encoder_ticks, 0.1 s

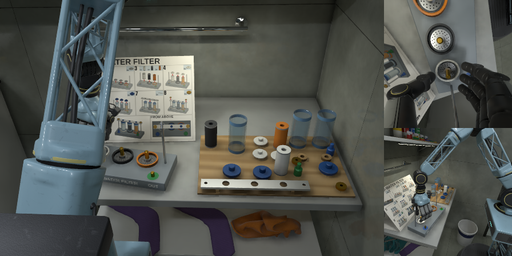R joints 15 35 34 113 -24 40 -122, 635 139 87, -4 5 -100, -91 41 6, 56, tips 0 -41 175, 30 38 178, 0 38 178, -30 37 178. Torso joints 466. Base. Camera -258 -245 780, 81 7 -58, 6 -100 -3
2216,2451,2433,3338,1771,2503,660,56,0,-41,175,30,38,178,0,38,178,-30,37,178,466,0,0,2048

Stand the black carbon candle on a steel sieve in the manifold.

2240,2418,2405,3334,1814,2516,733,55,0,-40,175,30,37,178,0,38,178,-30,38,178,466,0,0,2048
